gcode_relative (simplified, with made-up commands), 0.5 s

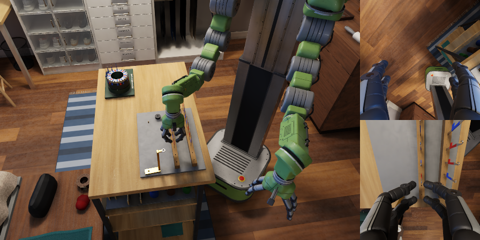R 570 -122 956, -1 -1 -100, -69 73 0, 14, tips 18 -15 146, 18 15 146, -18 15 147, -18 -14 146. L 656 347 1037, 0 0 -100, 0 -100 0, 126, tips 18 74 147, 18 -74 147, -18 -74 147, -18 74 147. Base. Camera 1185 342 1908, -55 -39 -74, -57 82 0

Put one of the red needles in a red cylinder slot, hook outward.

T1 G91 G1 X1.2 Y4.6 Z-0.7 A0.0 B0.0 C0.0 S13.9
